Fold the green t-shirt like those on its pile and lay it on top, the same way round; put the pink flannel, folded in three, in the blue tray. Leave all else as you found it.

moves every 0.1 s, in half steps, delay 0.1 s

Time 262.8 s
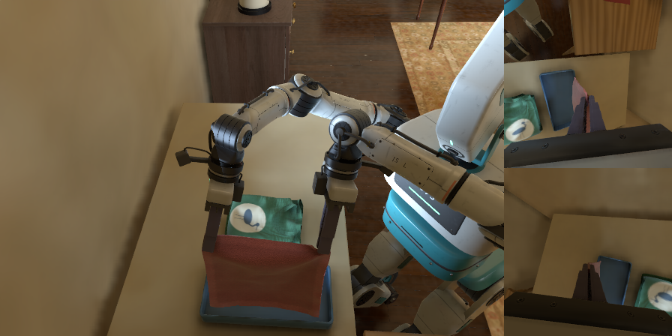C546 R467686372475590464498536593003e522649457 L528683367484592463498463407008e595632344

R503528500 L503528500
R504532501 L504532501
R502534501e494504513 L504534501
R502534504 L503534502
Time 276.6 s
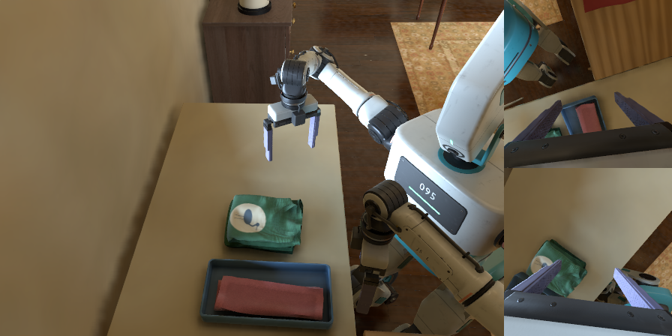C546 R520709471499600499593502536128e545675535 L553711363499600494475494403128e599659309

hold
hold
hold
hold
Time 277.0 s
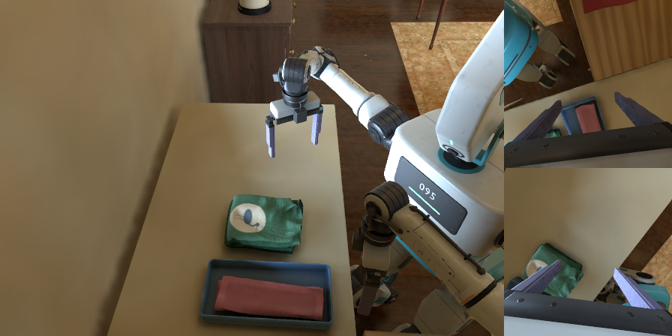C546 R521709473500600500594500535128e545675535 L553711362500600494475494403128e599659309

hold
hold
hold
hold
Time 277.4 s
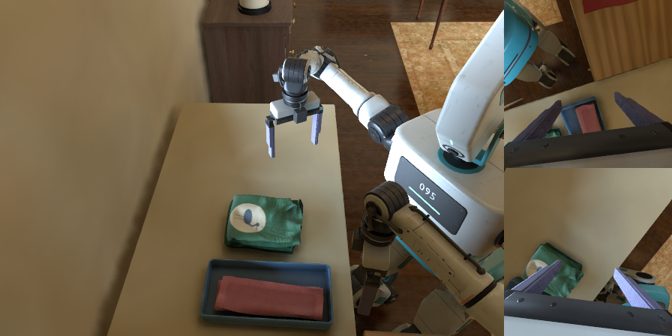C546 R521709473500600500594500535128e545675535 L553711362500600493475494403128e599659309

hold
hold
hold
hold
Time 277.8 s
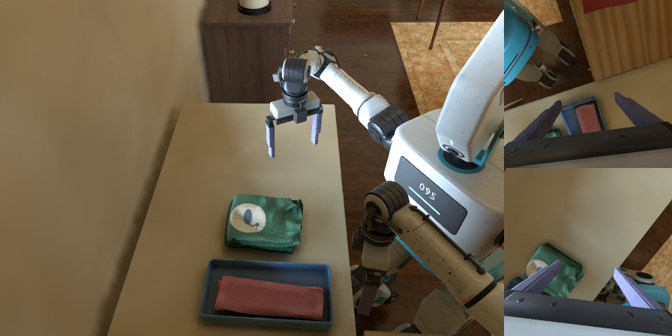C546 R521709473500600500594500535128e545675535 L553711362500600493475494403128e599659309

done
